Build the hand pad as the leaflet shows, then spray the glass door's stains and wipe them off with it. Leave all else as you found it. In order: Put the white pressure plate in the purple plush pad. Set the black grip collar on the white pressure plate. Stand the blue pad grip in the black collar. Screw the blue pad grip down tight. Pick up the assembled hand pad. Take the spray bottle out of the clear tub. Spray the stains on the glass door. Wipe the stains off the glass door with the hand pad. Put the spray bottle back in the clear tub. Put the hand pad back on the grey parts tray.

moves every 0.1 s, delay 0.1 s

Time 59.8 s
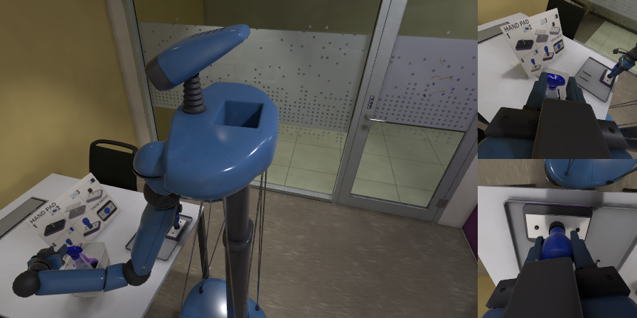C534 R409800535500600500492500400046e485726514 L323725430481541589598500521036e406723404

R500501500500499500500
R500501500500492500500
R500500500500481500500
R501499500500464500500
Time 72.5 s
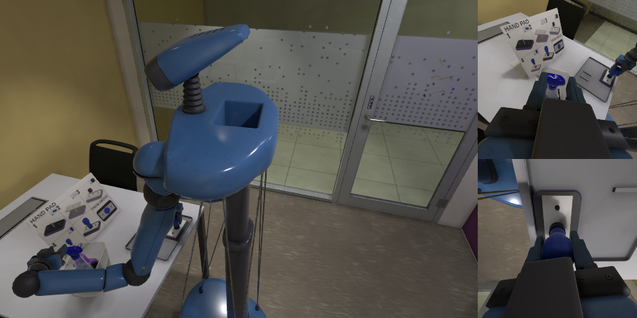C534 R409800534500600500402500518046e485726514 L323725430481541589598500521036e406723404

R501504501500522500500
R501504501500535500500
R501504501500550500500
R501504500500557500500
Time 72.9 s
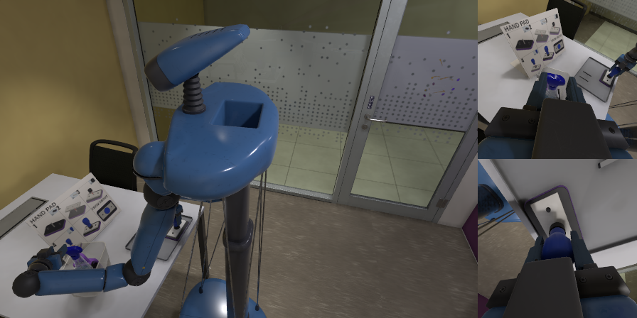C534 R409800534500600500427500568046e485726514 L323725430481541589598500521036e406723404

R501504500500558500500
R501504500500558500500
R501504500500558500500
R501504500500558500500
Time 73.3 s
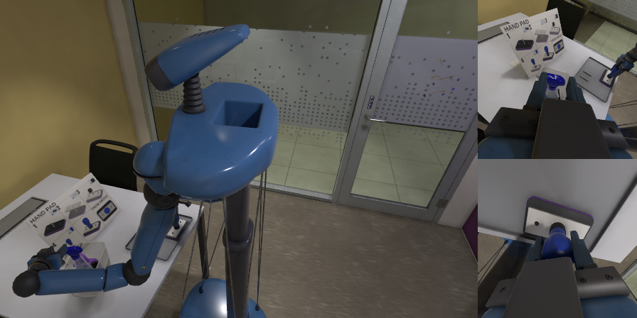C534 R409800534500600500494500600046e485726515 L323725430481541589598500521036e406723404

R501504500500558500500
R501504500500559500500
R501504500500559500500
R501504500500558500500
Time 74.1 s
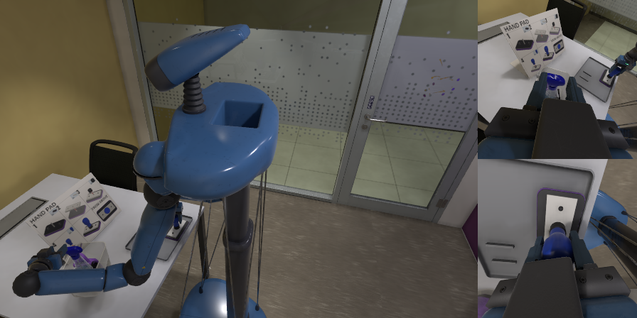C534 R409800535500600500597500477046e485726514 L323725430481541589598500521036e406723404

R501504499500556500500
R501504500500542500500
R500504500500527500500
R500504500500521500500
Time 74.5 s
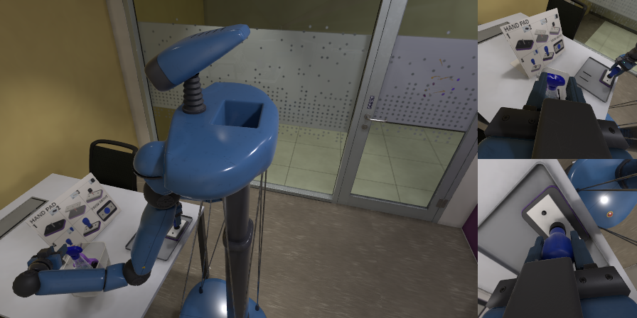C534 R409800535500600500567500426046e485726514 L323725430481541589598500521036e406723404

R500504500500520500500
R500504500500520500500
R500504500500522500500
R500504500500535500500
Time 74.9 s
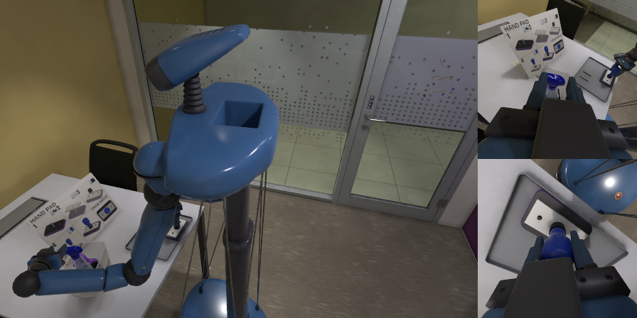C534 R409800535500600500538500407046e485726514 L323725430481541589598500521036e406723404

R500504500500546500500
R500504500500533500500
hold
R500504500500502500500
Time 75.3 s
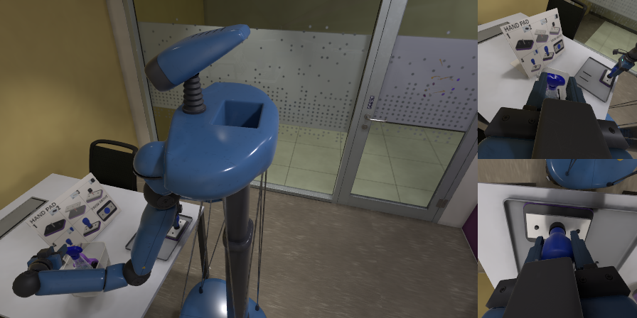C534 R409801534500600500494500400046e485726514 L323725430481541589598500521036e406723404

R500504500500501500500
hold
hold
R500503500500500500510
R500501500500499500500
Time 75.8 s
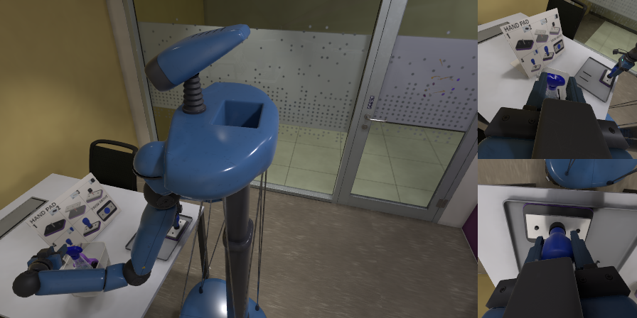C534 R409801534500600500494500400046e485726514 L323725430481541589598500521036e406723404

R500501500500492500500
R500500500500481500500
R500499500500464500500
R501499500500450500500
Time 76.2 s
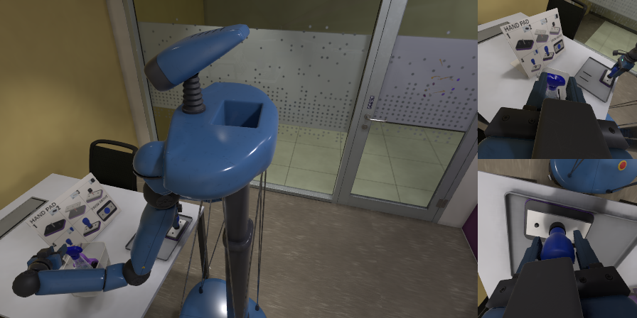C534 R409801535500600500515500401056e485726514 L323725430481541589598500521036e406723404

R501500500500444500500
R500500500500442500500
R500500500500442500500
R500500500500442500500
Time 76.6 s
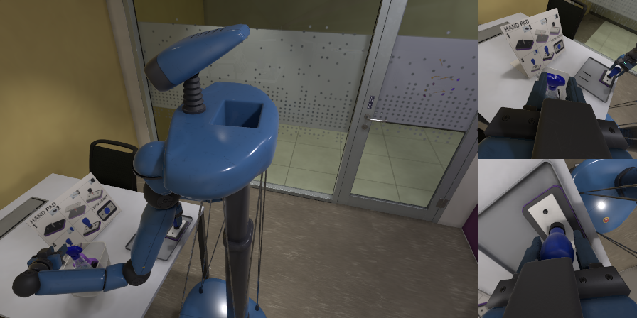C534 R409801534500600500590500456056e485725514 L323725430481541589598500521036e406723404

R500500500500442500500
R500500500500442500500
R500500500500442500500
R500500500500442500500
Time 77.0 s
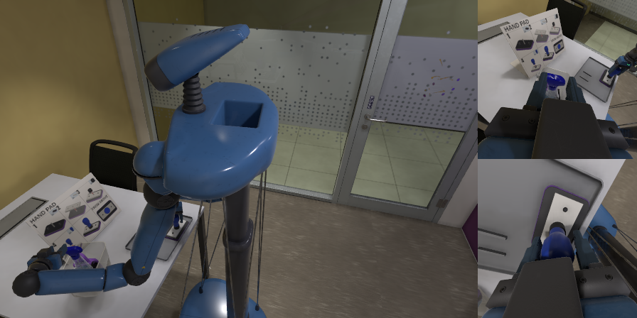C534 R409801534500600500591500541056e485725514 L323725430481541589598500521036e406723404

R500500500500442500500
R500500500500442500500
R500499500500442500500
R500499500500442500500
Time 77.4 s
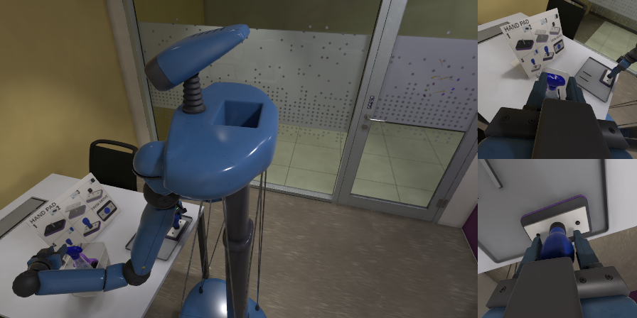C534 R409800534500600500526500597056e485725514 L323725430481541589598500521036e406723404

R500500500500442500500
R500500500500442500500
R500500500501441500500
R500500500501441500500
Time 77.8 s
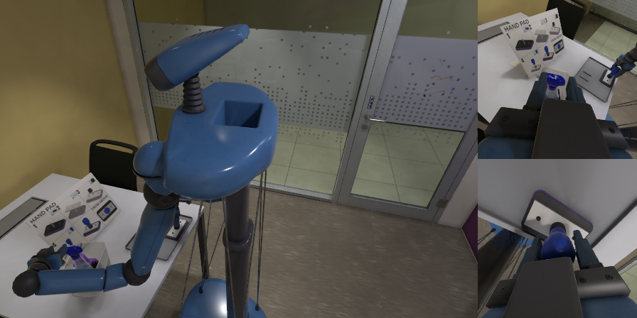C534 R409800534500600500441500581056e485725514 L323725430481541589598500521036e406723404

R501500500500442500500
R500500501500442500500
R500500500500442500500
R500500500500442500500
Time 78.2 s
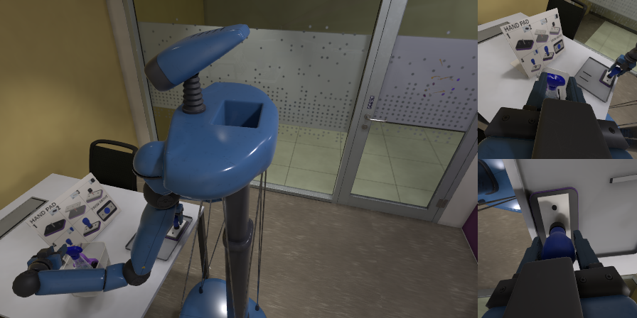C534 R409801534500600500400500505056e485726514 L323725430481541589598500521036e406723404

R500500500500442500500
R500500500500442500500
R500499500500442500500
R500499500500446500500
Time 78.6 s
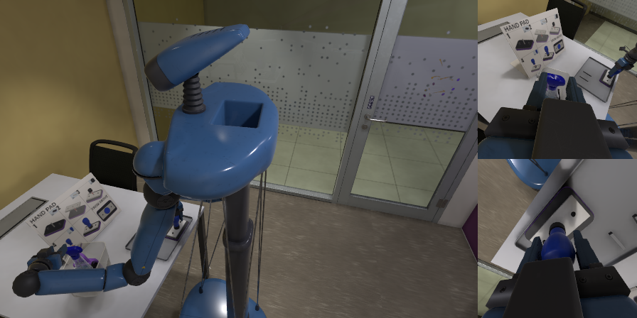C534 R409800534500600500432500426056e485726514 L323725430481541589598500521036e406723404

R500500500500466500500
hold
hold
hold
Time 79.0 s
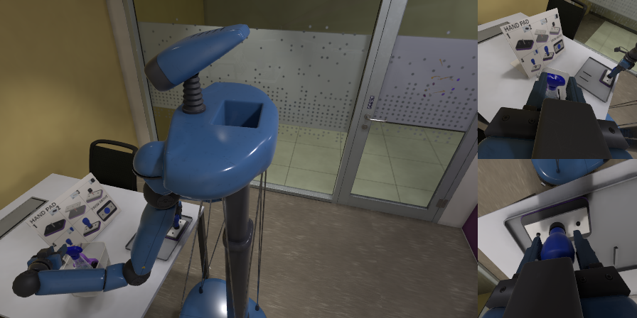C534 R409801534500600500457500410056e485726514 L323725430481541589598500521036e406723404

R501500500500500500480
hold
hold
hold
hold
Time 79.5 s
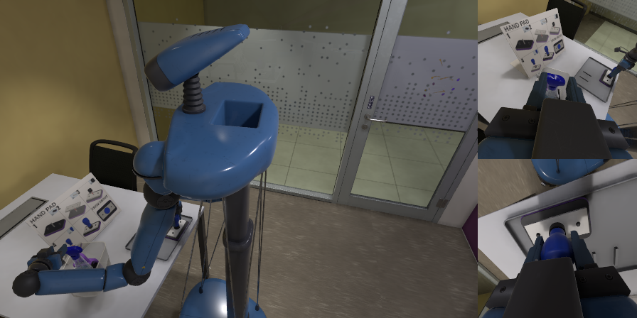C534 R409801534500600500457500410046e485726514 L323725430481541589598500521036e406723404

hold
R500500500500506500500
R500502500500517500500
R500503500500531500500
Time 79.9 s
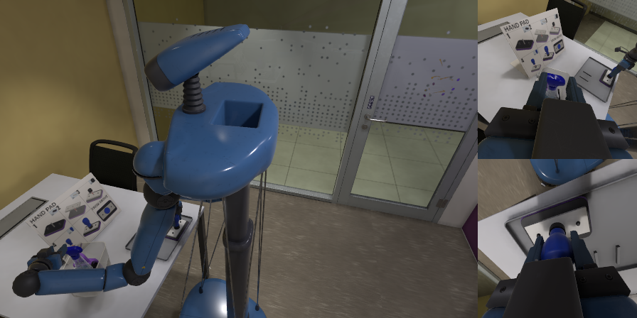C534 R409801534500600500447500415046e485726514 L323725430481541589598500521036e406723404

R500503500500546500500
R500503500500555500500
R500503501500558500500
R500503501500558500500
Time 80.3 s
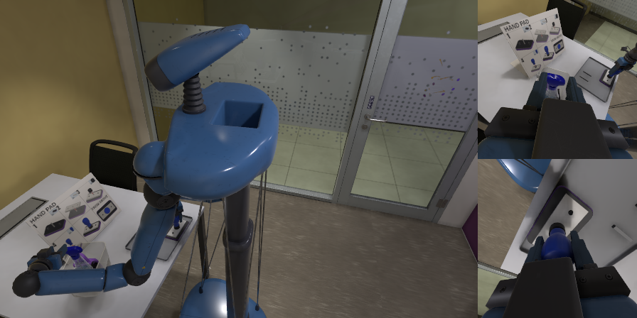C534 R409801534500600500406500466046e485726514 L323725430481541589598500521036e406723404

R500503501500558500500
R501503501500558500500
R501503501500558500500
R501503500500558500500
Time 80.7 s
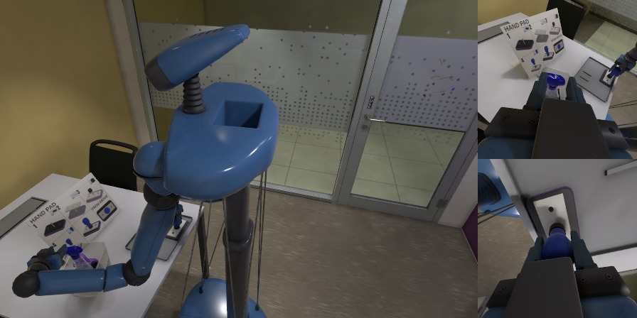C534 R409801534500600500419500559046e485726514 L323725430481541589598500521036e406723404

R501503500500558500500
R501503500500558500500
R502503500500558500500
R502504500500558500500
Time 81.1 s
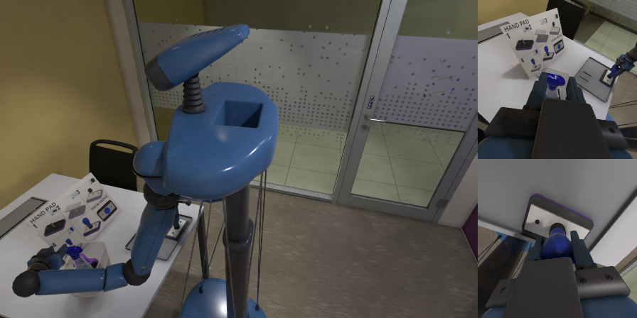C534 R409801535500600500494500600046e485726514 L323725430481541589598500521036e406723404

R502504500500558500500
R502504499500559500500
R502504499500558500500
R501504499500558500500
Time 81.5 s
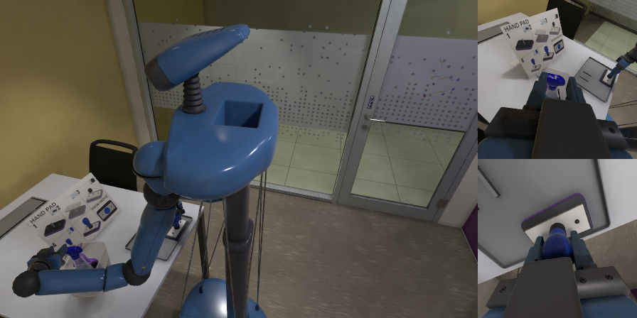C534 R409801535500600500573500568046e485726514 L323725430481541589598500521036e406723404

R501504499500558500500
R501504499500558500500
R501504499500558500500
R501504499500559500500
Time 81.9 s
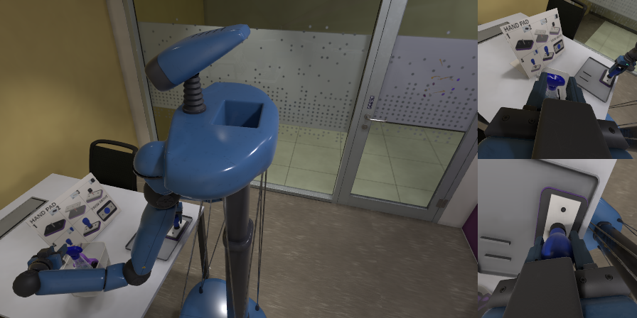C534 R409801535500600500599500488046e485726514 L323725430481541589598500521036e406723404

R501504499500558500500
R500504499500558500500
R500504499500558500500
R500504499500558500500
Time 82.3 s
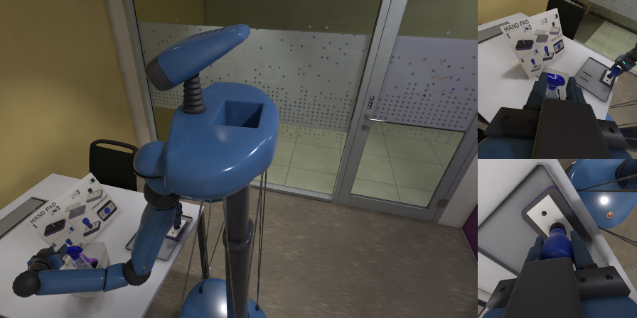C534 R409801535500600500563500422046e485726514 L323725430481541589598500521036e406723404

R500504499500559500500
R500504499500545500500 L499500500
R500503500500522500500
hold
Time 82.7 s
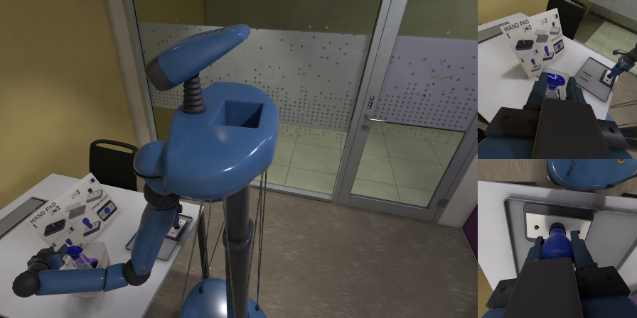C534 R409801535500600500494500400046e485726514 L323725430481541589598500521036e406723404

hold
R500502500500500500510
R500501500500499500500
R500500500500492500500
R500500500500481500500
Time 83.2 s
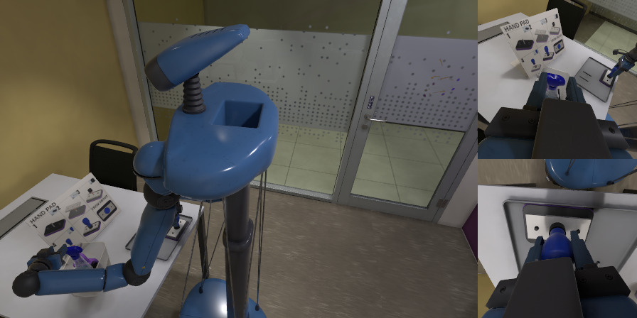C534 R409801535500600500498500400046e485726514 L323725430481541589598500521036e406723404

R500500500500465500500
R500499500500451500500
R500499500500446500500
R500500500500445500500
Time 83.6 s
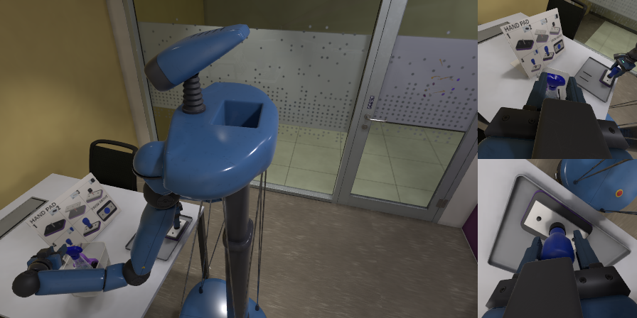C534 R409801535500600500560500420056e485725514 L323725430481541589598500521036e406723404

R500500500500444500500
R500500500500444500500
R500500500500444500500
R500500500500444500500
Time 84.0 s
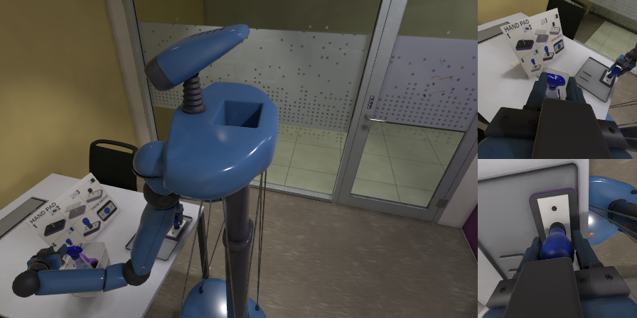C534 R409801535500600500600500493056e485725514 L323725430481541589598500521036e406723404

R500500500500444500500
R500500500500444500500
R500500500500444500500
R500500500500444500500
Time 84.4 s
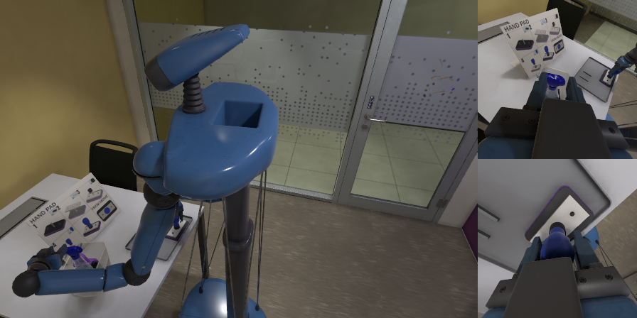C534 R409801535500600500571500570056e485725514 L323725430481541589598500521036e406723404

R500500500500445500500
R500500500500445500500
R500500500500444500500
R500500500501444500500
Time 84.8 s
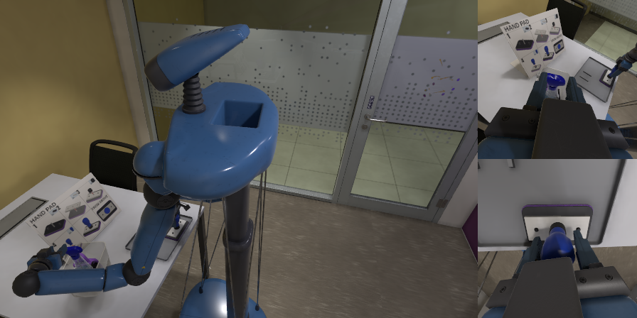C534 R409801534500600500505500600056e485726514 L323725430481541589598500521036e406723404

R500499500501444500500
R501499500500444500500
R501500500500444500500
R500500500500444500500
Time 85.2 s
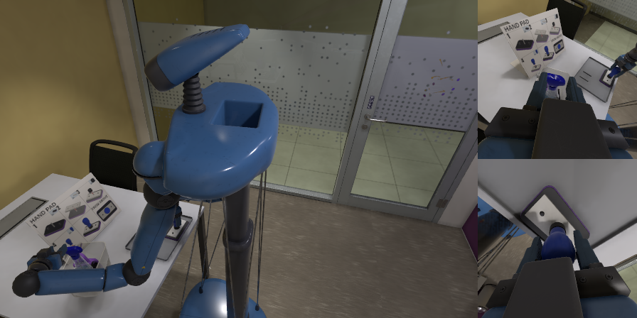C534 R409801535500600500428500569056e485725514 L323725430481541589598500521036e406723404

R500500500500444500500
R500500500500448500500
R500500500500468500500
R500500500500489500500
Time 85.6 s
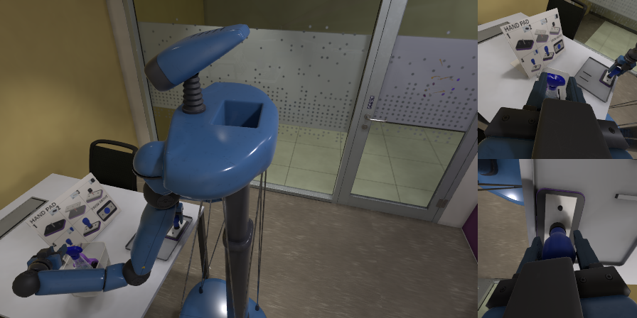C534 R409801534500600500400500496056e485726514 L323725430481541589598500521036e406723404

hold
hold
R500500500500500500480
hold
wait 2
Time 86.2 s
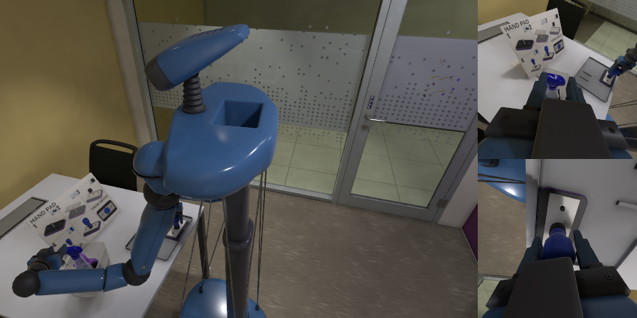C534 R409801534500600500400500494047e485726514 L323725430481541589598500521036e406723404

hold
hold
R500502500500506500500
R500506500500517500500
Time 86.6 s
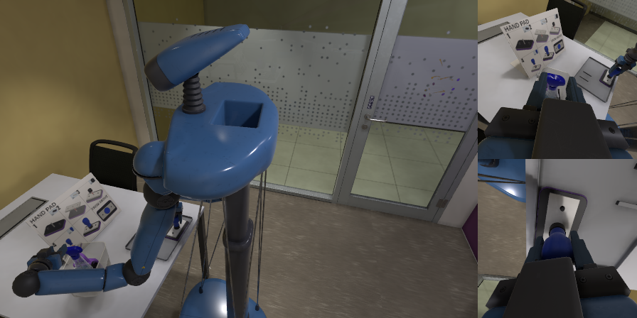C534 R409801534500600500400500498046e484726514 L323725430481541589598500521036e406723404

R500508500500531501500
R501508500500546500500
R501508500500554500500
R501508500500557500500
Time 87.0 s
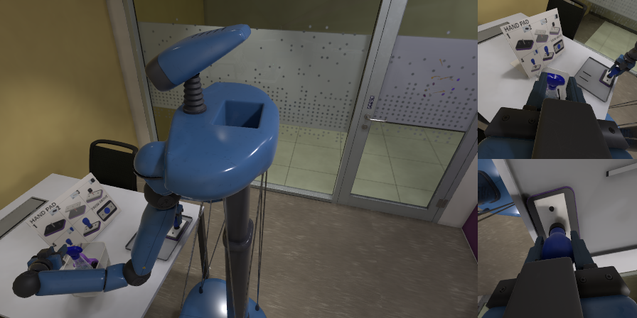C534 R409801534500600500412500548046e484726514 L323725430481541589598500521036e406723404

R501508500500557500500
R501508500500557500500
R501508500500557500500
R501508500500557500500
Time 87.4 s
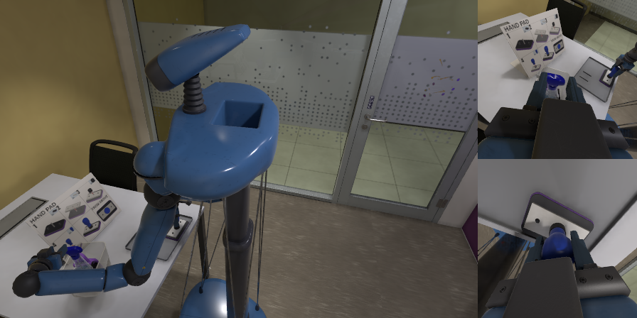C534 R409801534500600500479500598046e484726514 L323725430481541589598500521036e406723404

R501508500500557500500
R501508500500557500500
R501508500500558500500
R501508500500558500500
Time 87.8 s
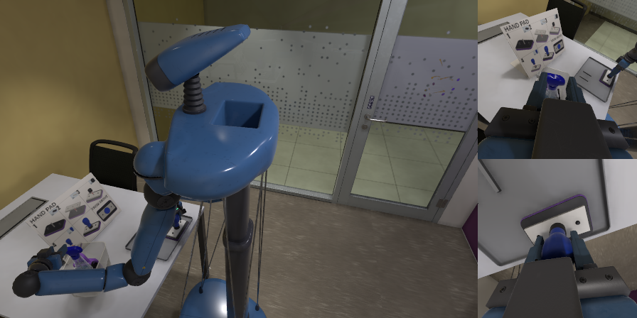C534 R409801535500600500560500580046e485726514 L323725430481541589598500521036e406723404

R501508500500549500500
R501508500500534500500
R501508500500525500500
R501508500500522500500
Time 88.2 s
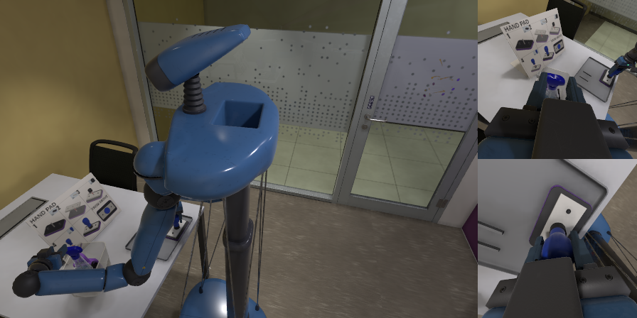C534 R409801535500600500597500524046e485726514 L323725430481541589598500521036e406723404

R501508500500521500500
R501508500499521500500
R501508500499522500500
R501508500500522500500
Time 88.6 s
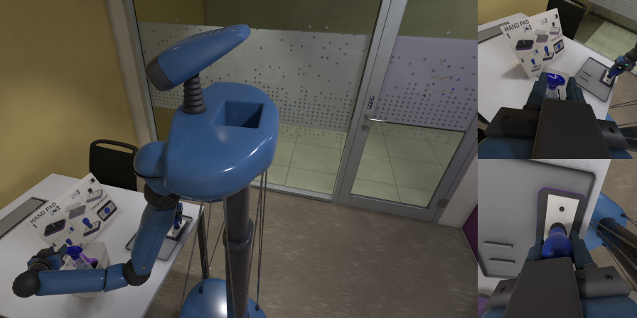C534 R409801535500600500600500498046e484726514 L323725430481541589598500521036e406723404

R501508500500519500500
R501508500500514500500
R499500501500497500500
hold
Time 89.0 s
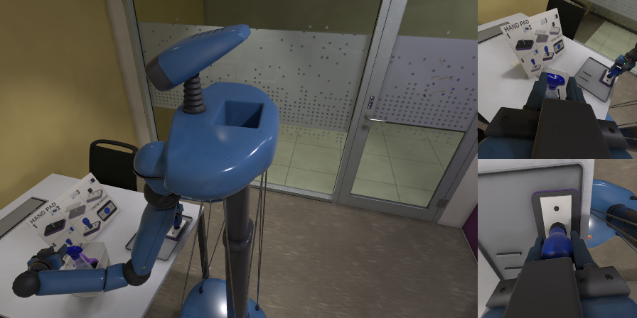C534 R409801535499600500598501482046e485726514 L323725430481541589598500521036e406723404

hold
hold
hold
R499486500500499501500 L499511502500501500540
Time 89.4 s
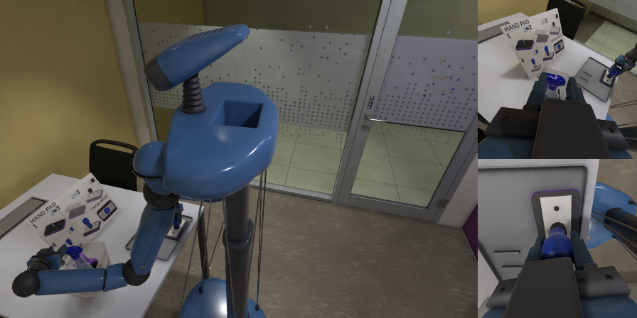C534 R409801535499600500599501484046e485726514 L323725430481541589598500521036e406723404

R495471501501499503500 L497524504500502500540
R487458504502500507500 L495537505500503500540
R481451506502501511500 L494546505500503500540
R480451506502501512500 L493546505500503500540
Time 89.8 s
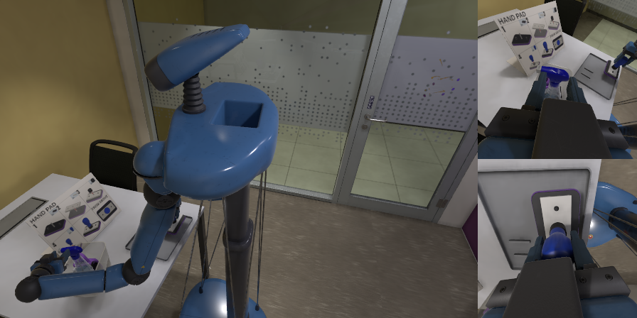C534 R404784536489599503598511484046e487725513 L321740433485541590599500516052e405723404

R482457505503500510500 L494542505500503500535
R486469504502500508500 L496531504
R491480503501500505500 L498520503499501500500
R496490502501500503500 L499509501
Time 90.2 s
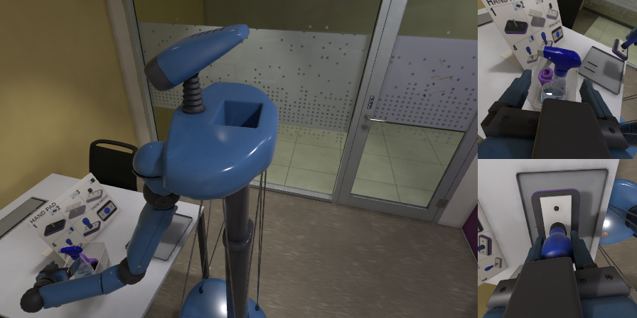C534 R398770538477597506596523484046e487725513 L319754434488540591599500513087e402721404

hold
L501500500500500500500
hold
L500500500
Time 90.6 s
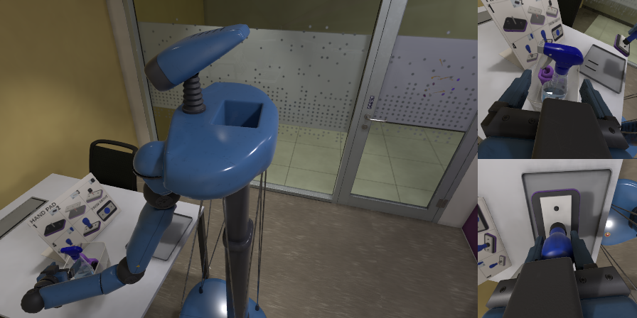C534 R397769539476597506596525485046e487725513 L319755435489541591599500513087e402721404

L499501502
L498504511
L497508520
L497510525
